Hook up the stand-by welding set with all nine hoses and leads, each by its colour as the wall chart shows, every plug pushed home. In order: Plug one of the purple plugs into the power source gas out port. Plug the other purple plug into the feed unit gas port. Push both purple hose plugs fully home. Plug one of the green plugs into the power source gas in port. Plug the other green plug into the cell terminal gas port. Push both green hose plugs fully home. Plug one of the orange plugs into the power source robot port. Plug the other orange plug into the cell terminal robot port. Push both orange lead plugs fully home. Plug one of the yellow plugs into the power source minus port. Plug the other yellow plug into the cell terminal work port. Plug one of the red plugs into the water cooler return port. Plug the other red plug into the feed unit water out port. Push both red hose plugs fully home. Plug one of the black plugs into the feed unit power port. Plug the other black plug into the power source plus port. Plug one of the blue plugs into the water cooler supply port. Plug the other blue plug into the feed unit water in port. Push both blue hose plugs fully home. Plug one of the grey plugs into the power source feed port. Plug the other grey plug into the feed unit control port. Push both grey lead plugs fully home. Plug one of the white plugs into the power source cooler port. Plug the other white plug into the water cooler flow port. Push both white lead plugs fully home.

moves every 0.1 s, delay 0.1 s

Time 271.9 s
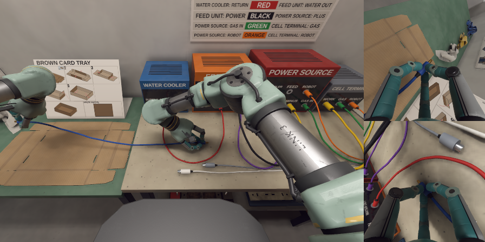C545 R519626347569572505428570495009t500490644i513505646m487506645e535547323 L351601352429570500430429500009t500510645i513494646m487494646e372548285 E500545

Ri488497494m512497495
R501496499
Rm512497494
R501498499i487497494
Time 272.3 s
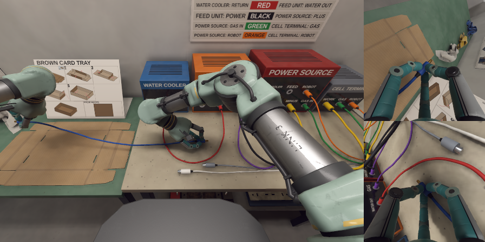C545 R519624347572569505431572495009t500490644i513505646m487506646e534546323 L351601352429570500430429500009t500510645i513494646m487494646e372548285 E500545

Rt500501500
Ri488498494
Rm512498494
Ri487498494
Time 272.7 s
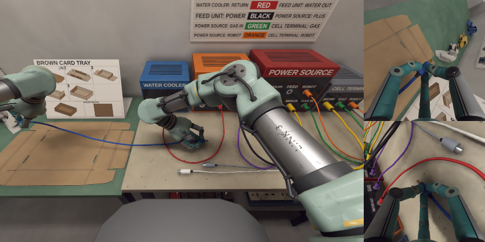C545 R519623347572569505431572495010t500490645i513505646m487506646e534546323 L351601352429570500430429500009t500510645i513494646m487494646e372548285 E500545

hold
hold
hold
Rm513498494
hold
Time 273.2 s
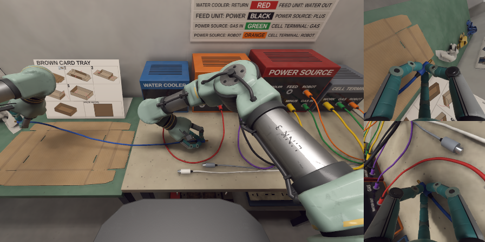C545 R519623347572569505431572495010t500490645i513506646m487506646e534546323 L351601352429570500430429500009t500510645i513494646m487494646e372548285 E500545

Ri487498494
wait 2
Rt500501500
Rt500499500
hold
Rm513498494
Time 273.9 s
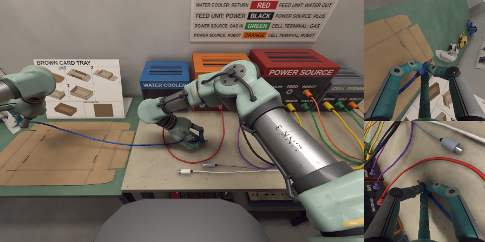C545 R519623347572569505431572495010t500490645i513506646m487506646e534546323 L351601352429570500430429500009t500510645i513494646m487494646e372548285 E500545

hold
hold
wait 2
R501488498500499500500i486499494 L502498498500501500500
R500477498500498500500
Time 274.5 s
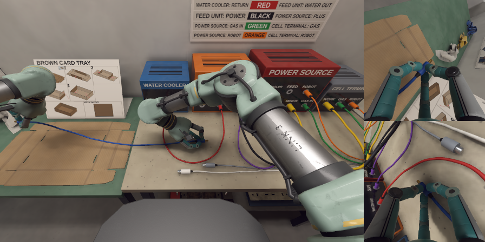C545 R519623347572569505431572495010t500489644i513506646m487506646e534546323 L351601352429570500430429500009t500510645i513494646m487494646e372548285 E500545

R500463499500497500500 L502498498500502500500
R500453499500497500500 L503497498500503500500
R500445499500496500500i486498493e504462494 L505496498500505500500
R500440499500494500500 L509495498500507500500
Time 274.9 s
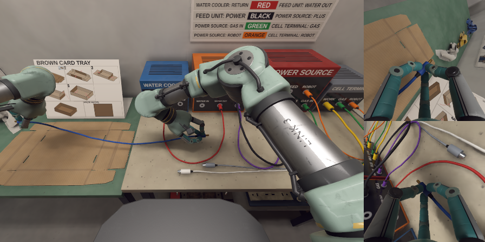C545 R518613347572569507431572493010t500489644i513506646m487506646e534539322 L352601352429570501430429502009t500510645i513494646m487494646e372549284 E500545

R501440499500491500500 L516491499500510500500
R502443499500488500500 L523488499500512500500
R503450500500485499500 L532483500500516500500
R504458501500482499500 L539479500500518500500
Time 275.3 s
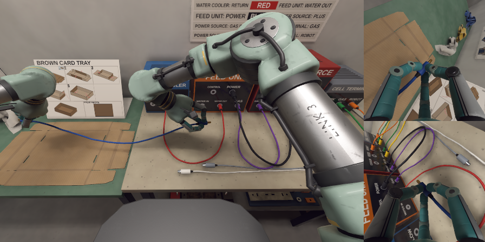C545 R518596348570570514432572487010t500489644i513506646m487506646e537525319 L356599352429570509430429509009t500510645i513494646m487494646e371548283 E500545

R504466502501479499500 L547475500500522500500
R505472503501477500500e526491500 L552473500500524500500
R506476503501475500500 L557470501500526500500
R507479503500475500500 L559469501500526500500
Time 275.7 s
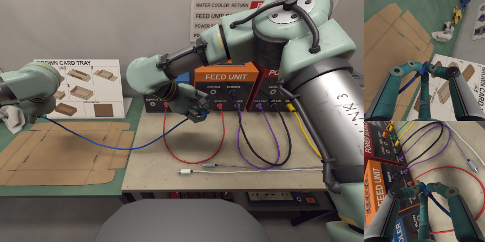C545 R519585349565569532437572471010t500489644i513506646m487506646e545517318 L372591353434570527435429526009t500510645i513494646m487494646e370545281 E500545

R507479503500474499500 L560469501500527500500
R507479503501474499500 L559469501500527500500
R506480503501474499500 L560470501500527500500
R507481503501474500500 L560471501500526500500
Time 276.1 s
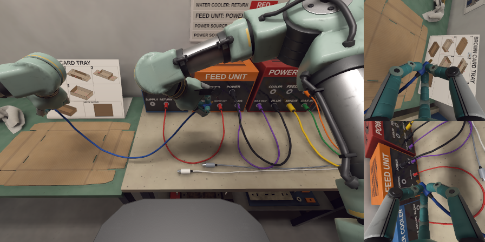C545 R520579351556569546447573457010t500489644i513506646m487506646e553516318 L388583355443570542444429542009t500510645i513494646m487494646e370542281 E500545

R507483503500475500500 L563473501500526500500
R508485502500475500500e539513502 L565477501500526500500
R508487502501476499500 L567481501500525500500
R508491501501476500500 L569485501500525500500
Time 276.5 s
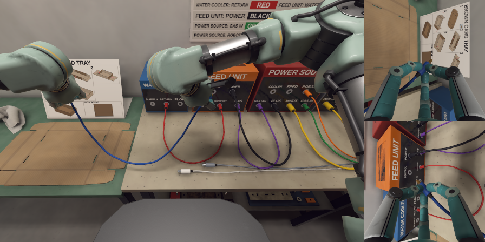C545 R522574353542569560460573444010t500489644i513506646m487506646e564518318 L407575356456570556457429556009t500510645i513494646m487494646e373538285 E500545

R508494500501477500500 L571490500500524500500
R508496499500477500500 L574493500500524500500
R509497499501477500500 L576497500500524500500
R509498499501477500500 L576498501500524499500
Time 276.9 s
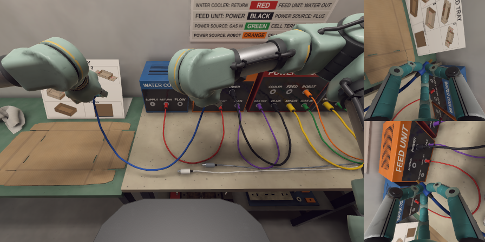C545 R523573353524568569477573436010t500489644i513506646m487506646e579527319 L431573357474570566475429565009t500510645i513494646m487494646e381535295 E500545

R509501501501478500500 L573501502500523499500
R508504503501480499500e533555499 L569504504500521499500
R507509507501483499500e526561499 L560509507500518500500
R506516511501485499500e520564498 L551515510500516500500
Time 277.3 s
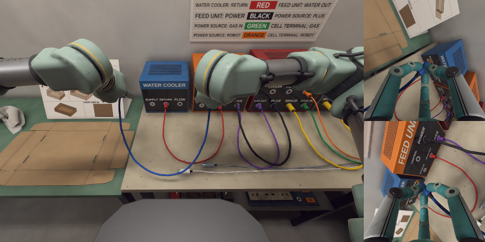C545 R525574354508568573493574433010t500489644i513506646m487506646e589542319 L453574359490570570490429569009t500510645i513494646m487494646e391536304 E500545

R505524516500489500500e515566496 L539522514500512500500
R503531521500492500500e510568495 L529529517500509500500
R502537526 L518535521501506500500
R501543529501497500500 L509541524
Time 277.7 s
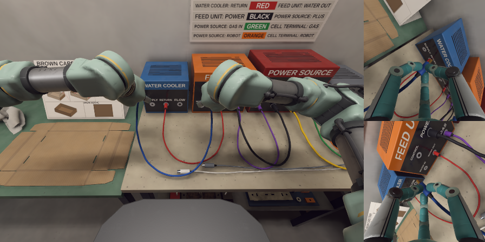C545 R526583361500568573500573432010t500489644i513506646m487506646e593561317 L464582364497570571498429570009t500510645i513494646m487494646e396544310 E500545

R500547531 L504544526
R500548532e494561488 L501545528
R500549533e491555488 L500546528
R500549532e491547488 L500546527
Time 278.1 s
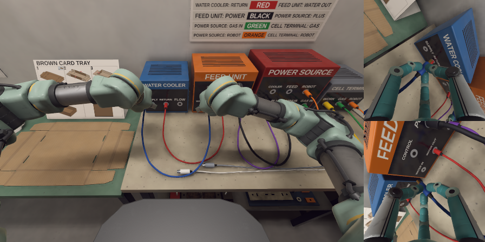C545 R526597371499568574501574432010t500489644i513506646m487506646e591579314 L465596372498570571499429570010t500510645i513494646m487494646e398556311 E500545

R500546531 L500543526
R500542528 L500540523
R500536524 L499534520
R500530520 L499528516
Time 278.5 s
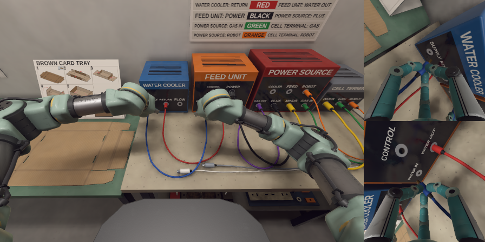C545 R526610379499568574501574432010t500489644i513506646m487506646e590587312 L465608380498570571499429570010t500510645i513494646m487494646e400564311 E500545

R500522515 L500521512
R500515510500500500500 L500514508
R500508505 L501508504
hold
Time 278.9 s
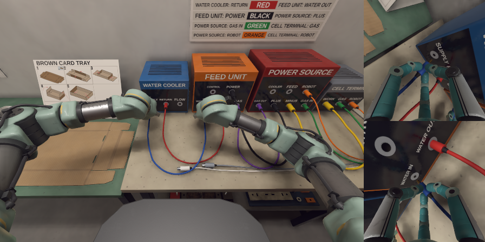C545 R526618384499568574501574432010t500489644i513506646m487506646e588591311 L464615384498570572499428570010t500510645i513494646m487494646e402570312 E500545

hold
L500499499
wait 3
R500498499
L499499499
R499497499 L498499499
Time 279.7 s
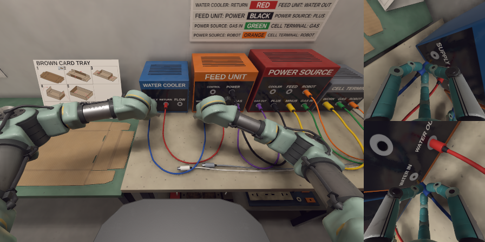C545 R526618385499568574501574432010t500489644i513506646m487506646e588591311 L464615384498570572499428570010t500510645i513494646m487494646e402570312 E500545

hold
hold
R500498499
hold
hold
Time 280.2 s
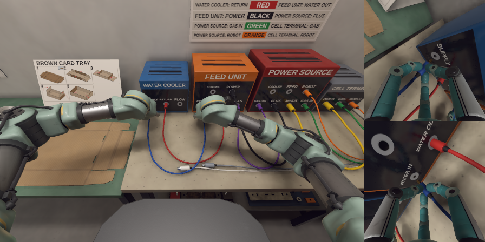C545 R525618385499568574501574432010t500489644i513506646m487506646e588591311 L464616384498570572499428570010t500510645i513494646m487494646e402570311 E500545

R501499502499499500500 L501497502499500500500
R501498506498499500500 L501497505498500500500
R501498509497499500500 L502496509497500500500
R501498511497499500500 L502497511
R501499510 L501497511
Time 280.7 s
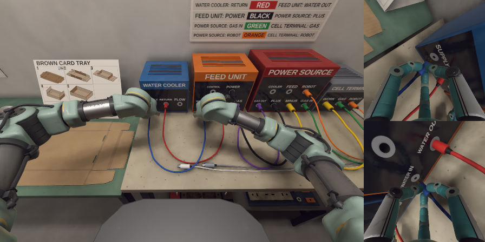C545 R525618387499569572501572431010t500489644i513506646m487506646e588590312 L464615386498571570499430571010t500510645i513494646m487494646e403569312 E500545

R500499510 L500498510
R500498508 L500498508
R500498506i486497493 L500498506
hold
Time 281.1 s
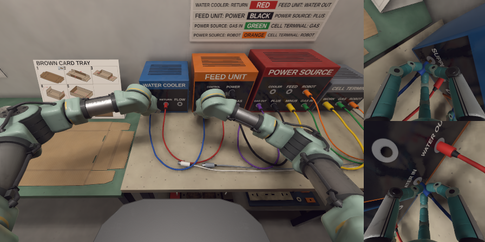C545 R525618390498570571502571430010t500489644i513506646m487506646e586589313 L464615389498572569499431572009t500510645i513494646m487494646e404569313 E500545

hold
hold
L500499501500499500500
hold
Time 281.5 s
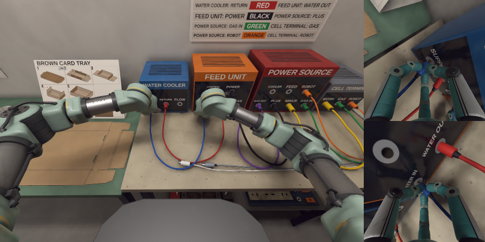C545 R525618391498570571502571430010t500489644i513506646m487507646e586588313 L464615390499572569499431572009t500510644i512493646m487494646e405569314 E500545

R501498502t500506498i479493487m521493487 L500498502t500495498i478508487m523507487
R501498505t500510495i475489483m525489483 L500498505t500490495i474512482m526511482
Rt500504498i487495493m513495493 L499498505500500500500t500496498i487505493m514505493
R501499502t500498500i500500501m500500501 L499499502t500502500i501500500m499500500
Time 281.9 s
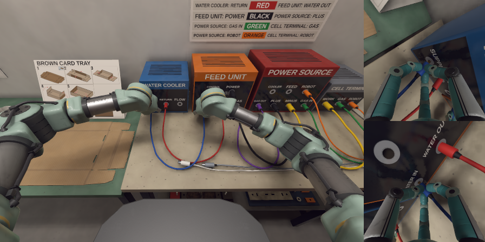C545 R525618391498570571502571430008t500491644i512506645m488506645e586588314 L464615391498572569499431572008t500508644i512493645m487494646e405569314 E500545

R500499500t500496501i502501501m498501501 L499500500t500504500i502499500m498499500
R500499498t500495501i503502500m497502500 L500499498t500505501i503498500m497498500
R501500494503500500500t500495500i503502499m497502499 L499501494504500500500t500505501i503498500m497498500
R501503489507500500500t500497500 L499503488508500500500t500504501
